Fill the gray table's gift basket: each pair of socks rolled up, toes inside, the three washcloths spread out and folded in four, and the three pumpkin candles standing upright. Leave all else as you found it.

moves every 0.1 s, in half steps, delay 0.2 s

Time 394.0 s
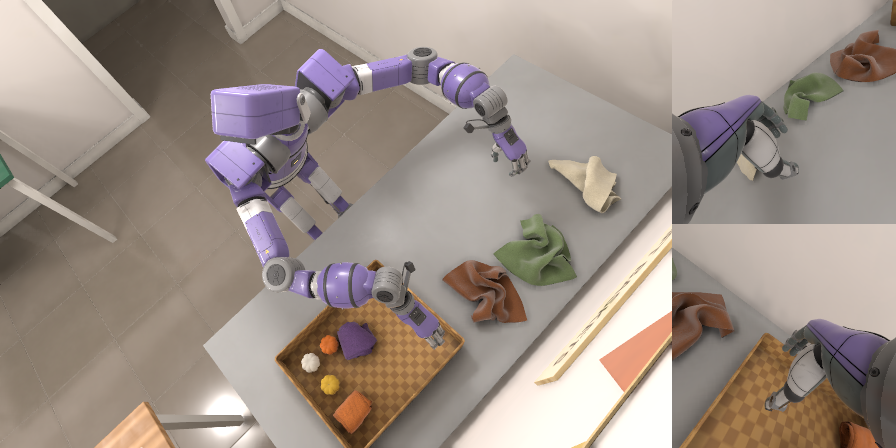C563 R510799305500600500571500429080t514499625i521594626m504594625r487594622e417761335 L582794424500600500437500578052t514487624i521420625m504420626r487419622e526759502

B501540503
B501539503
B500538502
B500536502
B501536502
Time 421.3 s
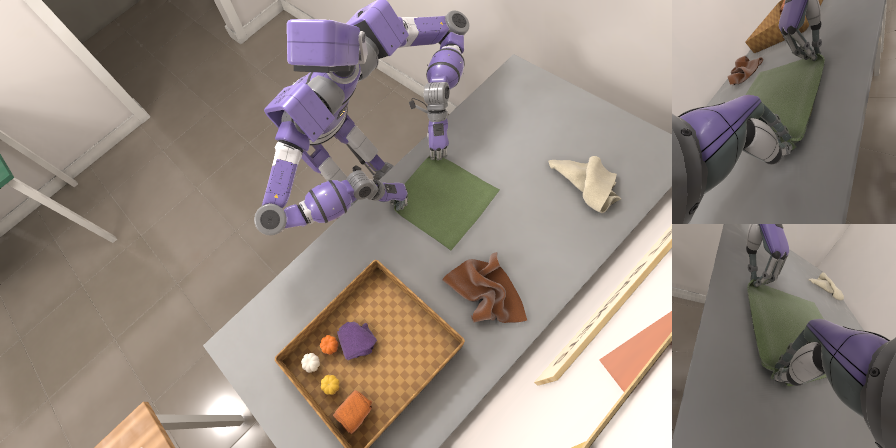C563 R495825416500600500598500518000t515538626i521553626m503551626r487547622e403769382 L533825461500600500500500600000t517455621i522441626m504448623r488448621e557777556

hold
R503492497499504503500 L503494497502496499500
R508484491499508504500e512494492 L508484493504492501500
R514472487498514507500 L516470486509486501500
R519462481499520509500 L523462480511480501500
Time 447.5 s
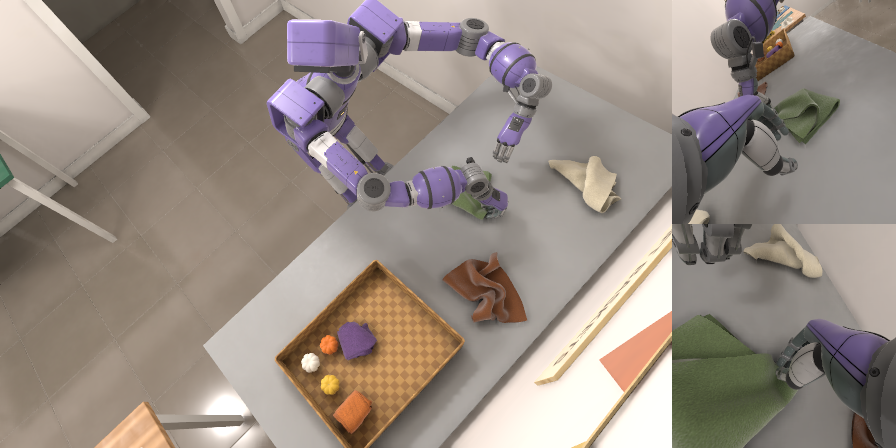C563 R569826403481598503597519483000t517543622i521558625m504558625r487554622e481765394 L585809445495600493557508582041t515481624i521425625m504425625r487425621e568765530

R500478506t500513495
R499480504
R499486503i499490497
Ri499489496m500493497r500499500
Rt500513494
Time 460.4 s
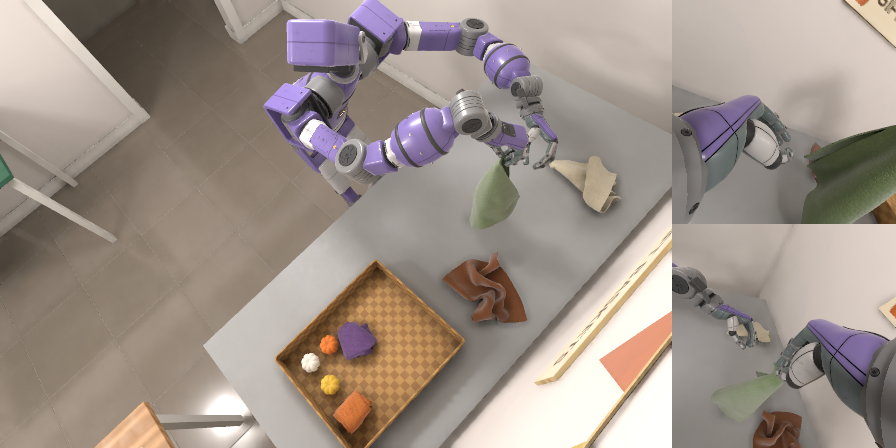C563 R565733394500600500600500500000t517544622i521558625m504555624r487553622e477721392 L595779411452546426416499554012t516465623i521439624m504437624r487435621e568765529

L484512465
L479518469498500501500
L480516473
L484514478
L488510483e501496489
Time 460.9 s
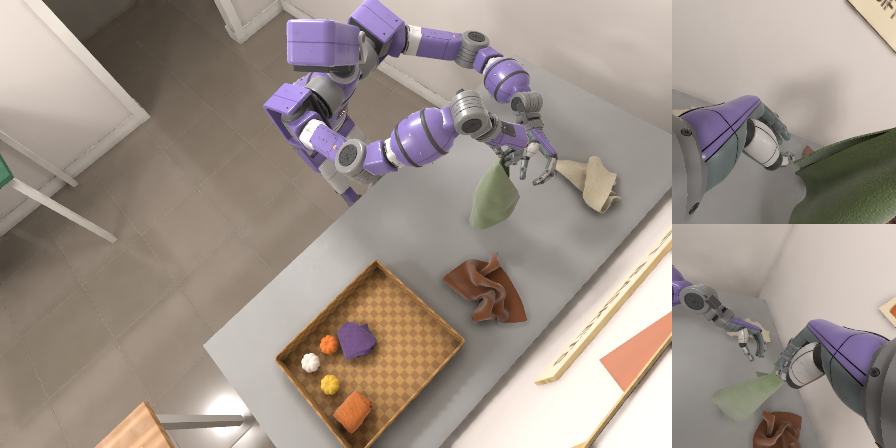C563 R565733394500600500600500500000t517544622i521558625m504555624r487553622e477721392 L592781400450543425417500556021t515471625i521436626m504435625r487435621e567768519

L494506489
hold
L499500498
hold
hold
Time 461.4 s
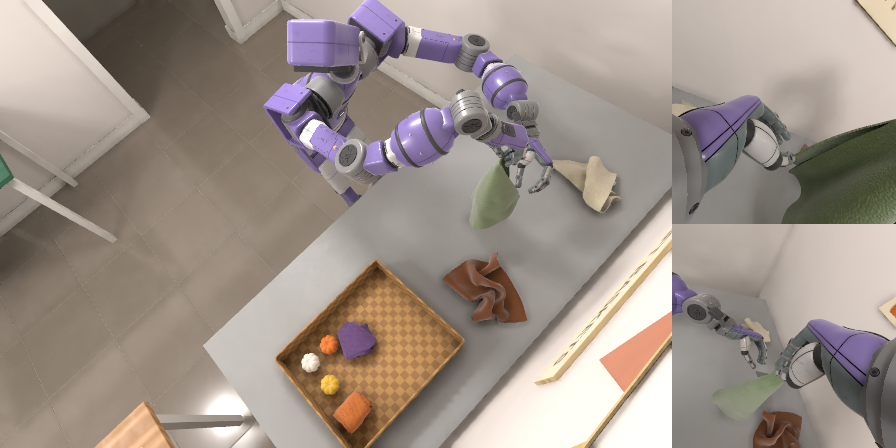C563 R565733394500600500600500500000t517544622i521558625m504555624r487553622e477721392 L589783396450542425417500556021t515471625i521436626m504435625r487435621e567768516

L493506492
L485512482
L482516477
L482516477
L482516479
L485514480t500497500i500502500m500503500r500502500
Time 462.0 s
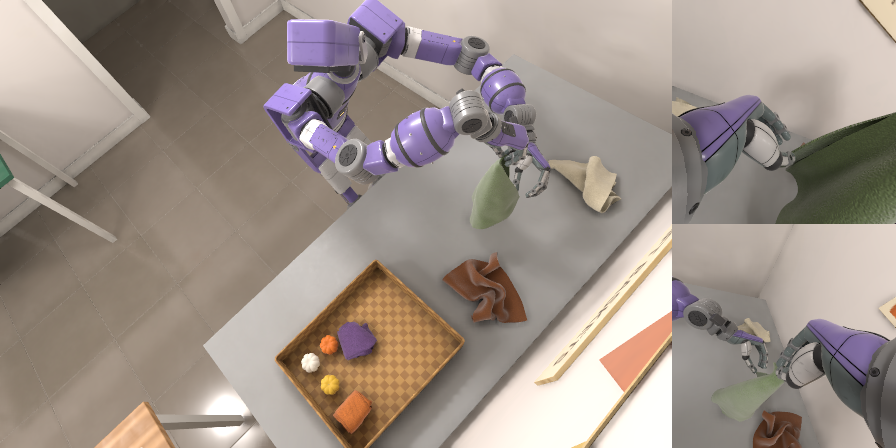C563 R565733394500600500600500500000t517544622i521558625m504555624r487553622e477721392 L587785393450542425417500556021t515471625i521436626m504435625r487435621e566769514

L490508489t500495499i500504499m500502499r500503500
Lt500497500i500503500m500502500r500502500
L496500501t500498500i500502500m500501500r500506500
Lt501493498i500504499m500502500r500506500
L496500501t500496500i500504500m500504500r500503500
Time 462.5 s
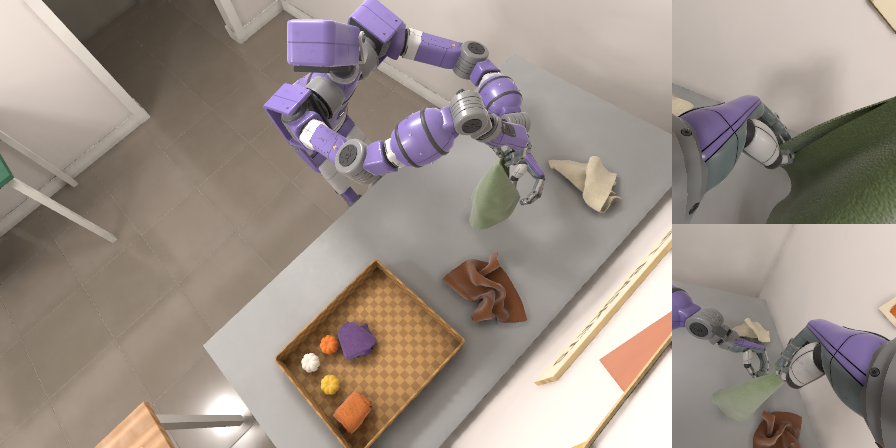C563 R565733394500600500600500500000t517544622i521558625m504555624r487553622e477721392 L584788389450542425417500556014t515467624i521439625m504437625r487437621e565770511

Lt500497500i500505500m500505500r500504500
L499500503t499499501m500505500r500505500
L499500503t500497500i500505500m500505500
Lt500496500i500505500m500505500r500505500
Lt500495500i500506500m500505500r500505500
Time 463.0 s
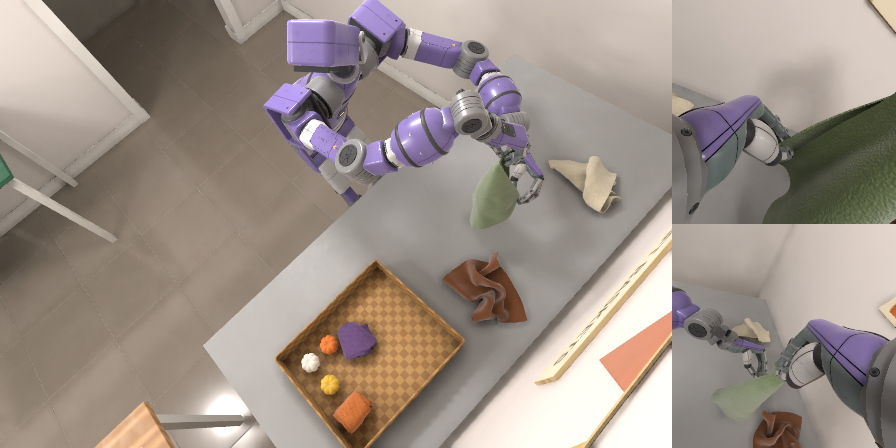C563 R565733394500600500600500500000t517544622i521558625m504555624r487553622e477721392 L583788390450542425417500556004t515463624i521444625m504443625r487445622e566770512

Li500507499m500505500r500505500
Lt500492499i499507498m500505500r500504500
Lt500494498i499505498m500501499
Lt501485495i499509497m500503498
Lt502477491i498514494m501506496
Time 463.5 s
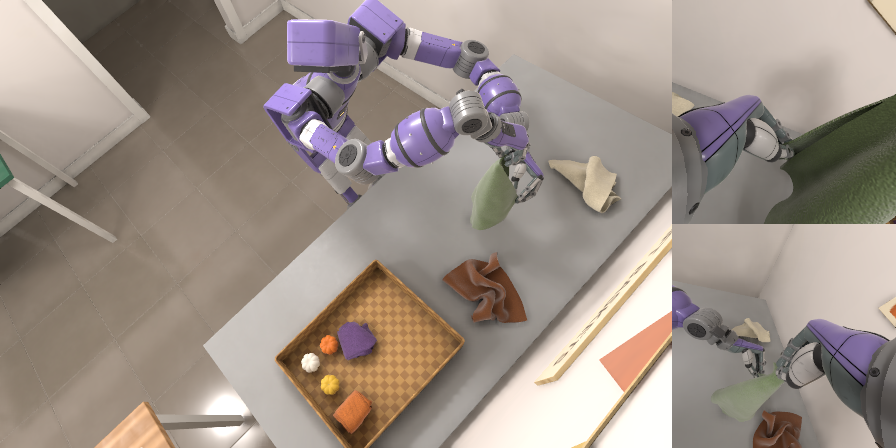C563 R565733394500600500600500500000t517544622i521558625m504555624r487553622e477721392 L583788390450542425417500556000t515463626i522448626m504449626r487452622e566770512

Lt503472489i498516494m501507497
hold
hold
hold
hold
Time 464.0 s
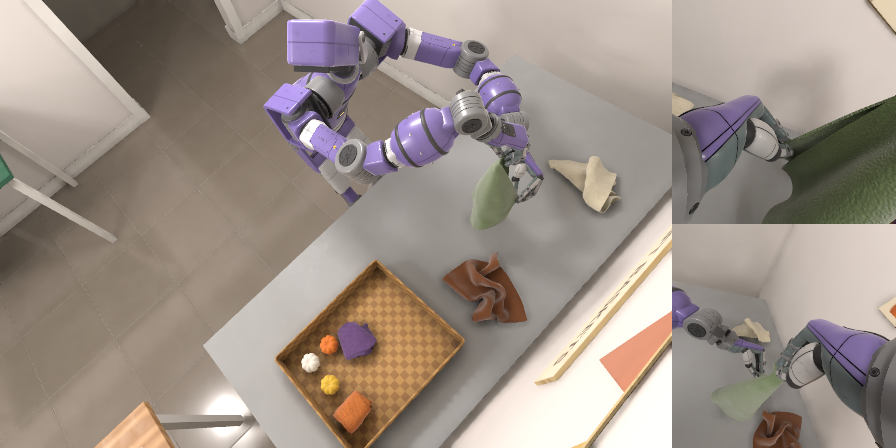C563 R565733394500600500600500500000t517544622i521558625m504555624r487553622e477721392 L583788390450542425417500556000t515461625i521447626m504450625r487453622e566770512

hold
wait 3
R497500497 L501496504504500499500
R494500496500498500500 L501490510507500496500
R489502491500494500500 L503480516512502492500
R483504487500492500500 L505474521515502489500
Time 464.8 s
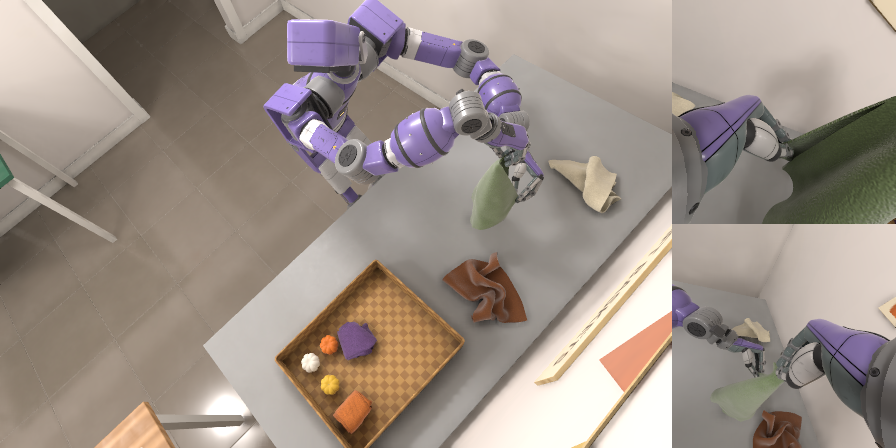C563 R565734393500600500600500501000t517544622i521558625m504555624r487553622e477721392 L583788391450544425417500556000t515461625i521448626m504450625r487453622e566770512

R477506482502490499500 L506466525520504485500
R475506481502488499500 L508462531524504483500
R475506481500488500500 L508460531526502483500
R475506481500488500500 L509460533527502480500e511444509
R477510482500488500500 L505460532527504480500
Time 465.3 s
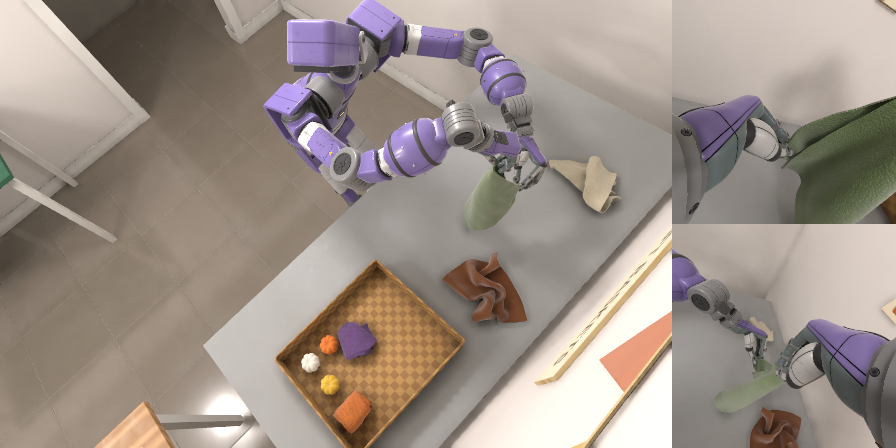C563 R560735389500600500600500509000t517544622i521558625m504555624r487553622e473723388 L585780397455561435418500557000t515461625i521448626m504450625r487453622e569762515

R477512482500490500500 L501462529526504483500
R478514484500490500500 L496460527526502483500
R480518486501490502500 L491462524525502481500
R483522487501492502500 L489462523525504479500
R483522487500492500500 L489464523525504481500
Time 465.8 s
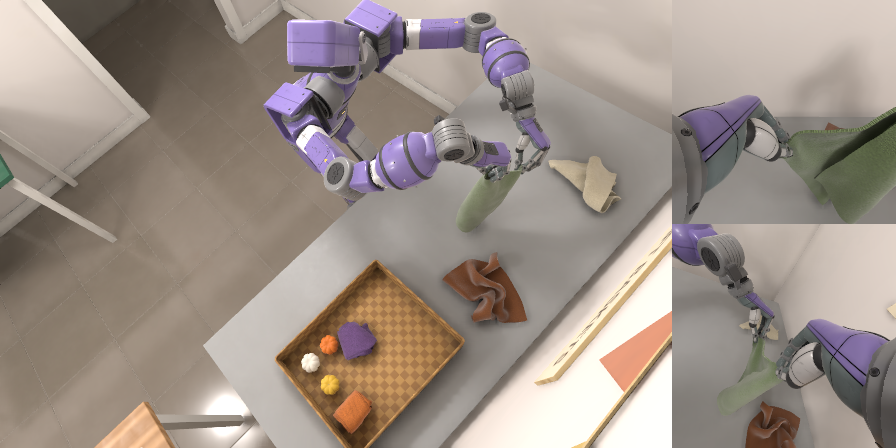C563 R554738385501600500598499519000t517544622i521558625m504555624r487553622e468727384 L586771406466581453419500559000t515461625i521448626m504450625r487453622e571749517

R482522489500492500500 L486462522525504481500
R482524489500492500500 L486462522525504481500
R482524489500492500500 L486462522525504481500
R484524489500492500500e481512487 L486464522525502481500e493452485
R483522487500492500500 L486464522525502481500e490450482
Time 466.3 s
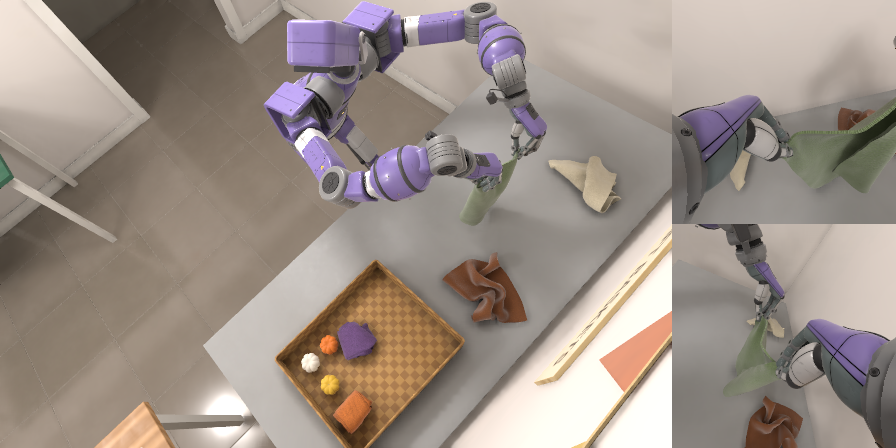C563 R549744382500600500597500526000t517544622i521558625m504555624r487553622e464732381 L583762413480594473421501562000t515461625i521448626m504451625r487453622e570738514

R484522489500492500500 L484462522525504481500
R484522491503494501500t500513495 L487468519524504483500
R487518492500494500500 L491472516520502485500
R491514492500496500500r500499500 L493482511513502489500
R494508494i499489496 L494488508508502493500
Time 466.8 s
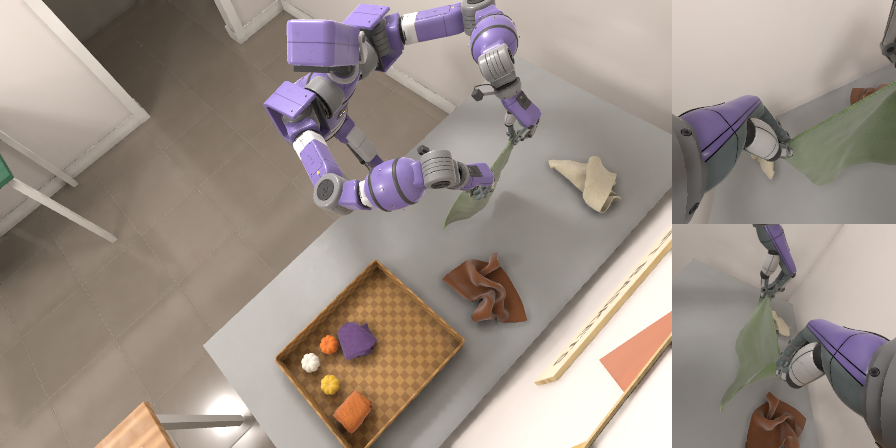C563 R545749379500600501595500532000t517544622i521557625m504555624r487553622e459735378 L580753419495600494423500564000t515461625i521448626m504451625r487453622e568727511

Rt501513494 L497494505
Rm500495498 L501498502502500499500
hold
R500500500m501494498
hold
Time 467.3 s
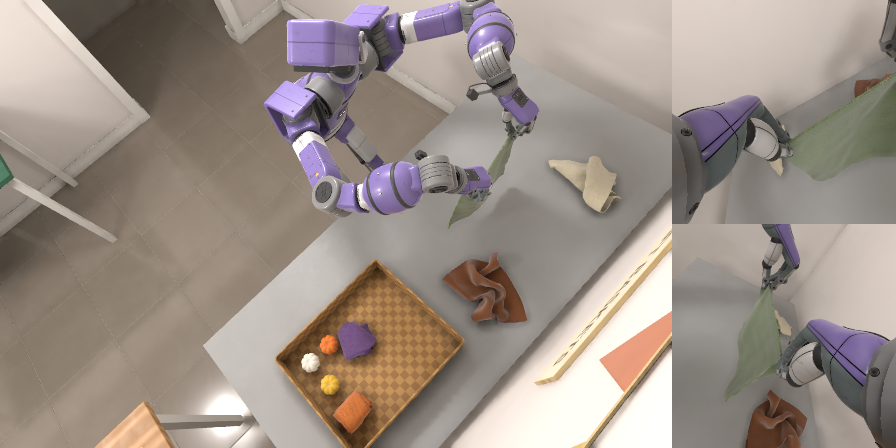C563 R544751378500600500594500534000t516546622i521554624m503556624r487552622e458737378 L579751420500600500424500564000t515461625i521448626m504451625r487453622e567724509

hold
hold
hold
hold
hold
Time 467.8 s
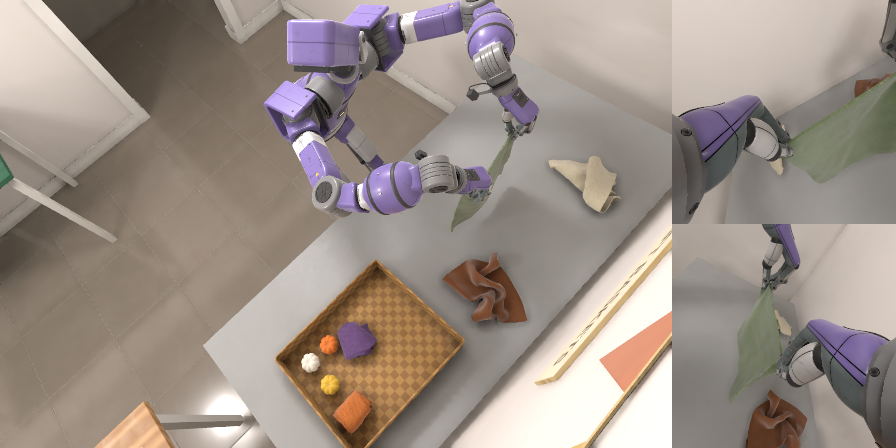C563 R544751378500600500594500534000t516546622i521554624m504556625r487552622e458737378 L579751420500600500423500564000t515461625i521448626m504451625r487453622e567724509

hold
hold
hold
hold
hold
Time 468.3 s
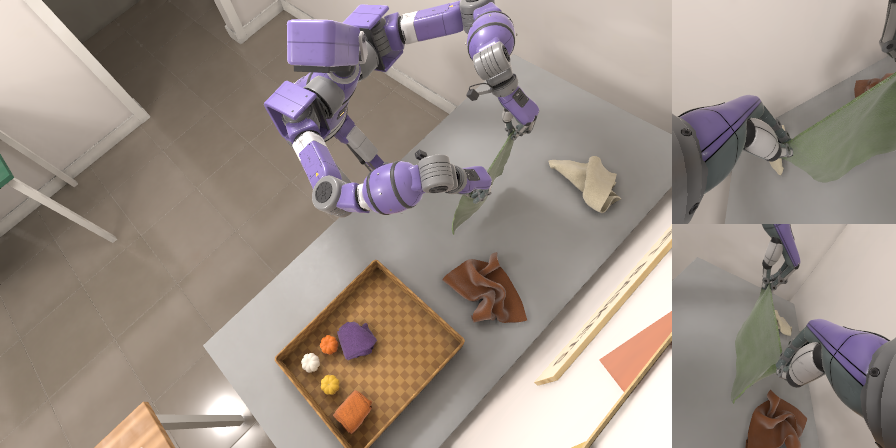C563 R544751378500600500594500534000t516546622i521554624m504556625r487552622e458737378 L579751420500600500423500564000t515461625i521448626m504451625r487453622e567724509

hold
hold
hold
hold
hold
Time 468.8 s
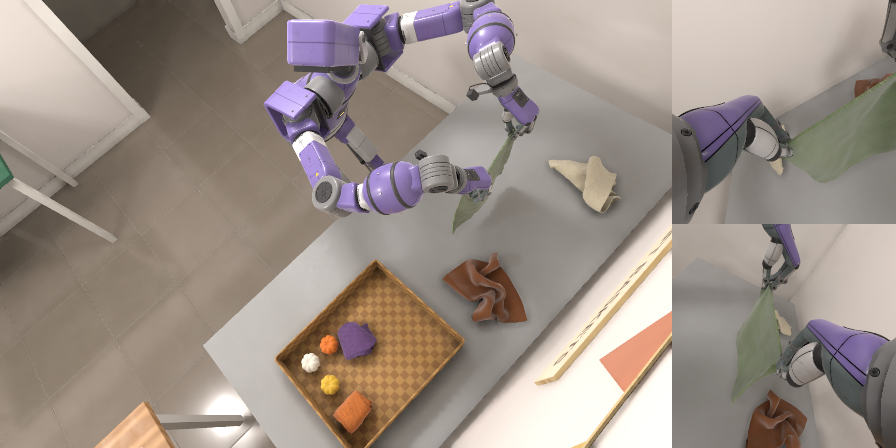C563 R544751378500600500594500533000t516546622i521554624m504556625r487552622e458737378 L579751420500600500423500564000t515461625i521448626m504451625r487453622e567724509

hold
hold
hold
hold
hold
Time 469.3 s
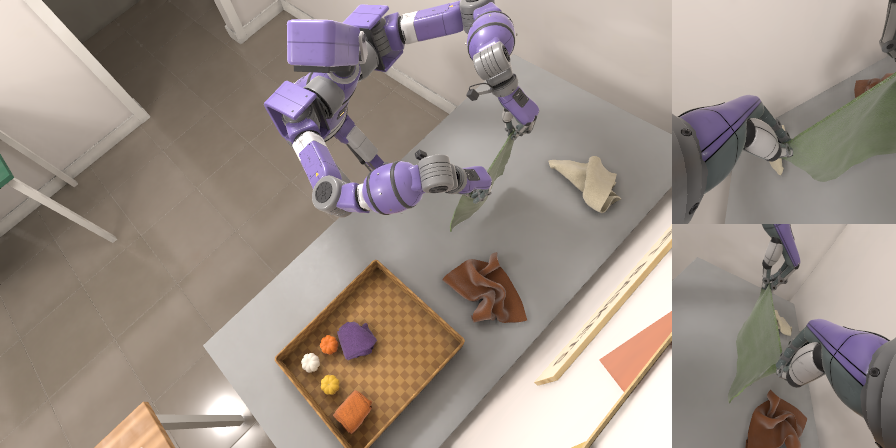C563 R544751378500600500594500534000t516546622i521554624m504556625r487552622e458737378 L579751420500600500423500564000t515461625i521448626m504451625r487453622e567724509

hold
hold
hold
hold
hold
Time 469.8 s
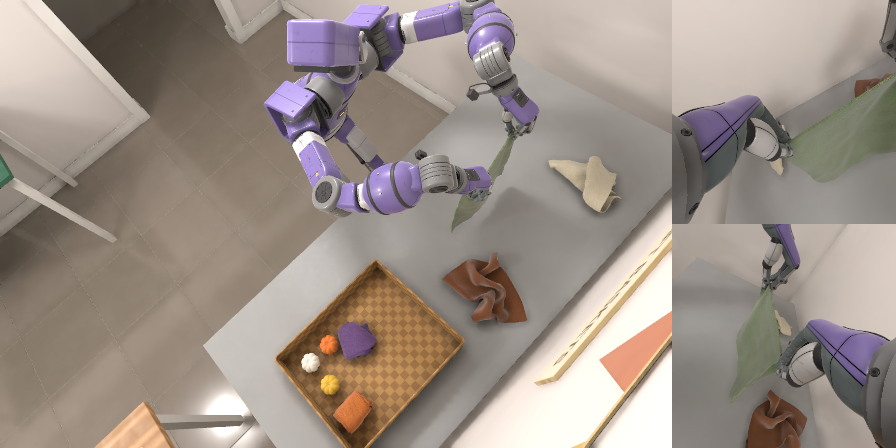C563 R544751378500600500594500534000t516546622i521554624m504556625r487552622e458737378 L579751420500600500423500564000t515461625i521448626m504451625r487453622e567724509

R500506500500498500500 L498504501500502500500
R500514500500494500500 L498510501500504500500
R498524501500492500500 L498522501500508500500
R498532501500490500500 L498530501500512500500
R499542503500486500500 L495538504500516500500
R497544503500484500500 L493540504500518500500
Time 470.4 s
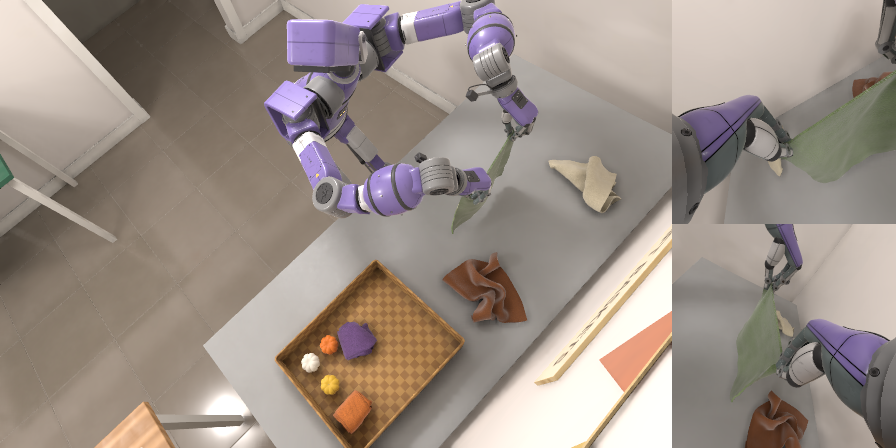C563 R544753378500600500593500537000t516546622i521554624m504556625r487552622e458738377 L579753420500600500425500567000t515461625i521448626m504451625r487453622e567725510

R494544506499486503500 L490542508500518500500
R489542510499486503500 L485538511500518500500e506516525
R482538517500486500500 L479536518500518500500
R475534519500486500500e470516491 L475534521500516500500
R472532522500488500500e470516491 L472534522501514502500
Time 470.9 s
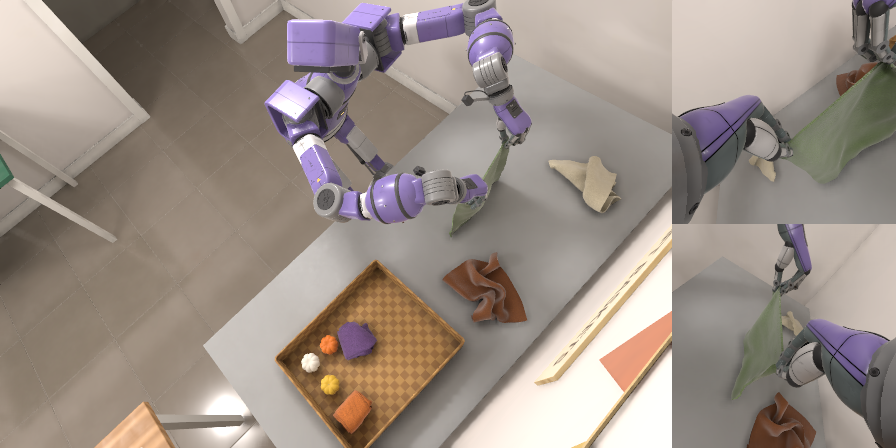C563 R543764380500600500588501548000t517546622i521554624m504556625r487552622e457745377 L577763422500600500436500577000t515461625i521447626m504451625r487453622e569731515

R472536522500488500500e470522493 L468536525501514502500
R468542525502488499500 L467540528500516500500
R469540527502488499500 L467542528500514500500
R467544528501490502500 L466544530501514502500
R467544528501490502500 L464546531501514502500
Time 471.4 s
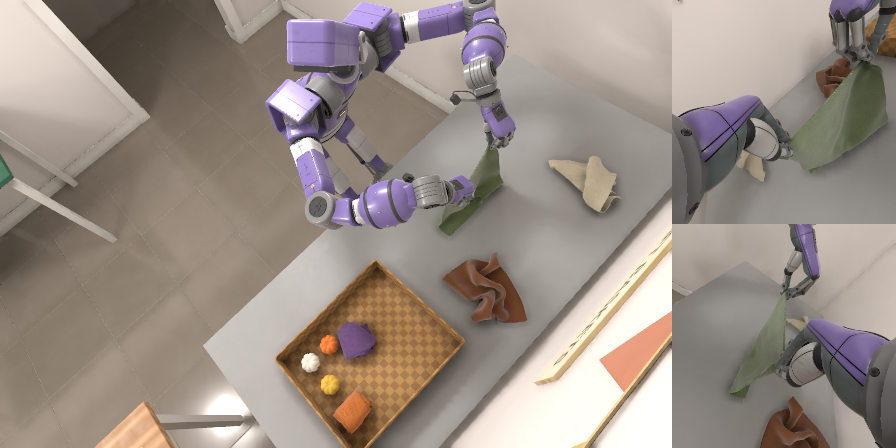C563 R536774386500600500582500558000t517546622i521554624m504556625r487552622e449751375 L569773428500600500448500585000t515461625i521447626m504451625r487453622e571736523

R465544529500488500500 L466546530500514500500
R465544527500488500500 L465546529500514500500
R467544526501488502500 L465544529501514502500
R467546528501490502500 L463546529501514502500
R467544528500490500500 L465544529500514500500
